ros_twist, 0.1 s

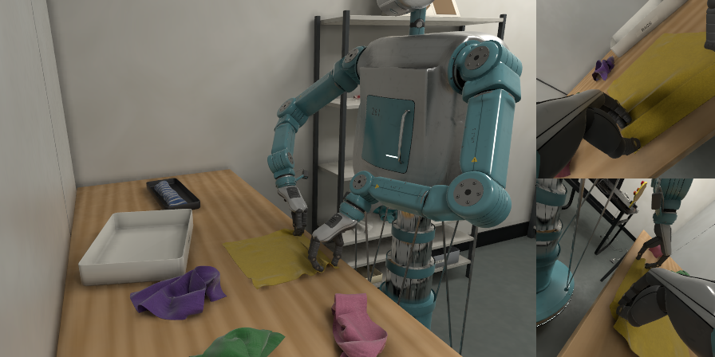R 327 -132 16, 0 0 -100, 8 100 0, 0, tips 16 44 122, 19 56 125, 4 53 123. L 351 80 15, 0 0 -100, -100 0 0, 31, tips 15 -23 124, 21 -70 125, 4 -68 125. Base. Camera 849 914 532, -36 -89 -29, -92 38 -2

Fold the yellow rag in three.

right_twist: {linear: {x: -0.020, y: -0.002, z: 0.000}, angular: {x: 0.00, y: 0.00, z: 0.00}}
right_gripper: {position: 0.000}
right_thumb: {thumb_x: 0.000, thumb_y: 0.000, thumb_z: 0.000}
right_index: {index_x: 0.000, index_y: 0.000, index_z: 0.000}
right_middle: {middle_x: 0.000, middle_y: 0.000, middle_z: 0.000}
left_twist: {linear: {x: -0.005, y: -0.001, z: 0.000}, angular: {x: 0.00, y: 0.00, z: 0.00}}
left_gripper: {position: 0.048}
left_thumb: {thumb_x: -0.002, thumb_y: 0.026, thumb_z: 0.000}
left_index: {index_x: -0.004, index_y: -0.029, index_z: 0.000}
left_middle: {middle_x: 0.002, middle_y: -0.026, middle_z: 0.000}
cmd_vel: {linear: {x: 0.000, y: 0.000}, angular: {z: 0.00}}
